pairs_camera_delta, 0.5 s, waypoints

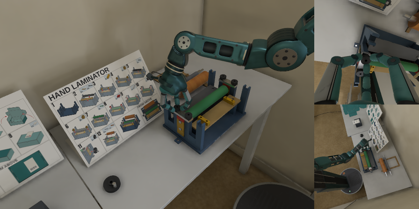R 75 6 803, 20 69 69, 85 -47 23, 22, tips 0 -21 152, 16 9 151, -16 9 151. Base. Camera 695, -7 -75 -66

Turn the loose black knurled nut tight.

position x=-1 y=+0 z=-1 rotation rx=+3.0 ry=+27.3 rz=+24.3 grip=-15 thumb thumb_x=+0 thumb_y=+9 thumb_z=-4 index index_x=-6 index_y=-7 index_z=-3 middle middle_x=+5 middle_y=-6 middle_z=-3
